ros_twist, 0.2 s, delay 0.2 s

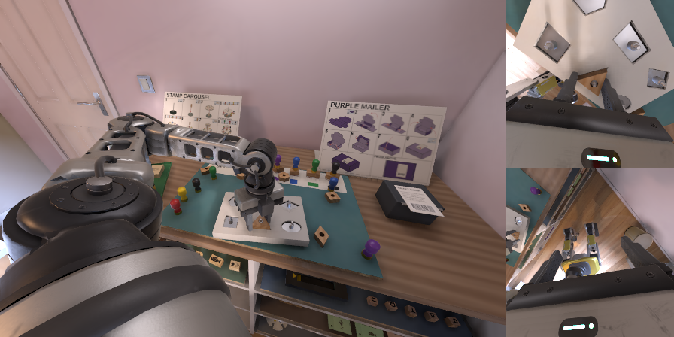R 301 -160 393, 0 0 -100, 0 -100 0, 110. L 299 283 53, 0 0 -100, 96 -27 0, 44. Base. Head 50 35. Camera 97 67 439, 53 63 -57, 76 -64 0

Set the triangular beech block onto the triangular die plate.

right_twist: {linear: {x: 0.000, y: 0.000, z: 0.000}, angular: {x: 0.00, y: 0.00, z: 0.00}}
right_gripper: {position: 0.110}
left_twist: {linear: {x: 0.000, y: 0.000, z: 0.000}, angular: {x: 0.00, y: 0.00, z: 0.00}}
left_gripper: {position: 0.055}
cmd_vel: {linear: {x: 0.000, y: 0.000}, angular: {z: 0.00}}
head: {pan: 0.00, tilt: 0.00}
